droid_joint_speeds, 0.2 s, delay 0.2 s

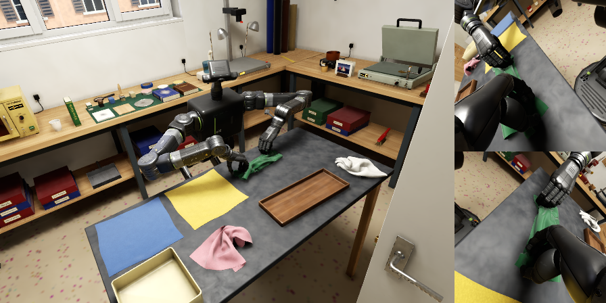R joints 86 59 -69 125 105 -68 -26, 375 -130 16, 0 0 -100, 1 100 0, 32, tips 15 23 124, 21 70 125, 4 71 125, -13 71 121, -28 73 109. L joints 95 57 -78 131 104 -62 -18, 344 99 20, 0 -1 -100, 0 100 -1, 31, tips 15 -24 124, 21 -70 126, 4 -70 126, -12 -71 121, -28 -73 109. Torso joints 175. Base. Camera 1252 -754 823, -70 46 -54, 59 80 -8

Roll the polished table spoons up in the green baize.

[-0.01, 0.00, -0.01, 0.00, -0.01, 0.01, -0.01, 0.76, 0.000, 0.010, 0.000, 0.000, -0.010, 0.000, 0.000, -0.010, 0.000, 0.000, -0.010, 0.000, 0.000, -0.010, 0.000, -0.01, 0.00, -0.01, 0.01, -0.01, 0.01, 0.00, 0.79, 0.000, -0.010, 0.000, 0.000, 0.015, 0.000, 0.001, 0.015, 0.000, 0.000, 0.012, 0.002, 0.000, 0.010, 0.000, 0.000, 0.000, 0.000, 0.00]
